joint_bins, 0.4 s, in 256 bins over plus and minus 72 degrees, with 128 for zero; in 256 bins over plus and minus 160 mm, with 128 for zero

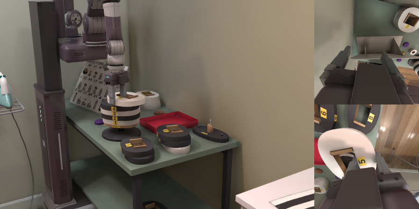R joints 98 44 12 113 -1 10 -24, 11 -535 937, 0 -1 -100, -96 -29 1, 51. L joints 10 -10 40 120 -1 30 -9, 300 232 1080, -1 1 -100, 0 -100 -1, 94. Torso joints 821. Base. Camera -611 -1939 1366, 48 83 -28, 86 -51 -1

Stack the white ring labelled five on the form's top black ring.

123 119 135 154 128 104 98 111 128 125 134 125 128 128 128 255 132 128 128 128
